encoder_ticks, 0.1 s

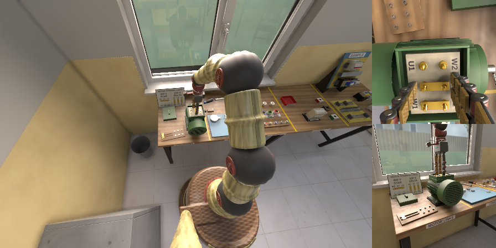R joints -4 19 26 90 0 45 95, 616 45 202, -1 0 -100, 100 0 -1, 54. Torso joints 254. Camera 47 185 950, 51 -6 -86, -11 -99 0
1999,2269,2340,3070,2047,2566,3125,54,254

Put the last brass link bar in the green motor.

1981,2244,2330,3078,2047,2591,3143,54,254
